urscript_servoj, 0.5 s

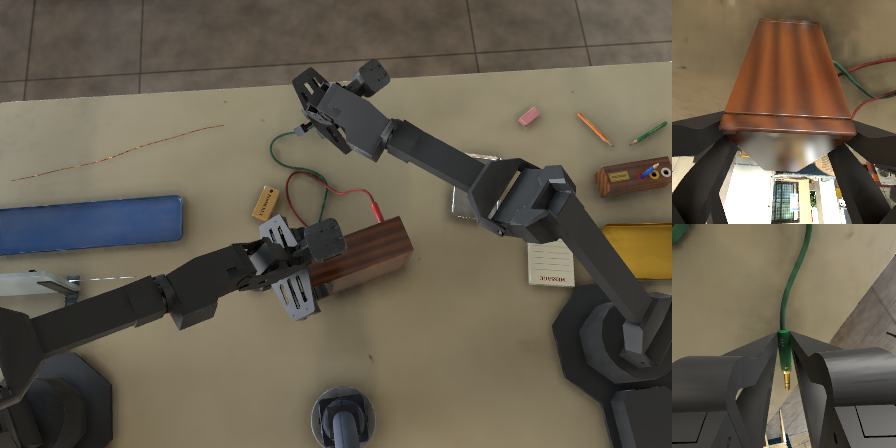R joints 48 53 45 -15 65 111, 519 -30 36, 38 7 -92, 79 50 36, 10. L joints 68 12 106 9 30 -15, 229 3 96, 12 -53 -84, 97 23 0, 58. Camera 23 6 972, 30 -4 -95, -13 -99 0
servoj([0.8382, 0.9190, 0.7790, -0.2567, 1.1364, 1.9403]) # right
rq_move(216) # right
servoj([1.1901, 0.2167, 1.8429, 0.1615, 0.5239, -0.2691]) # left
rq_move(32) # left

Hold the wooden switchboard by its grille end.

servoj([0.8453, 0.6864, 1.1825, -0.2291, 0.7618, 1.2415]) # right
rq_move(255) # right
rq_move(70) # left
